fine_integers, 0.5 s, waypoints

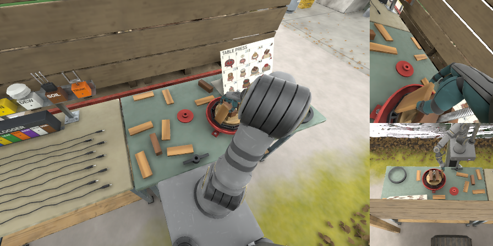R 378 -209 214, 11 8 -99, 93 33 13, 28, tips 13 12 104, 13 67 105, 5 38 53. Base. Camera 7 133 748, 54 -20 -82, -34 -94 0
37768,-20945,21416,17819,25305,1960,2818,1282,1169,10438,1296,6723,10539,523,3771,5319,0,0,0

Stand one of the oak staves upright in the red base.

39272,-20410,20262,18173,25697,486,1356,1368,2350,10270,1348,5581,10410,522,3774,5355,-2,72,0
